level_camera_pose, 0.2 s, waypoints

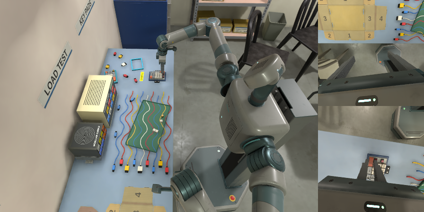R 13 1077 1108, 0 100 0, -5 0 -100, 20. L 68 845 148, 0 100 0, -10 0 100, 128. Base. Camera 1119, -1 81 58, 100 1 0
R503769527500600500495500400020 L517711287500600500490500600128 B500500500

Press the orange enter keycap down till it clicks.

R503769527500600500496500400000 B501500500
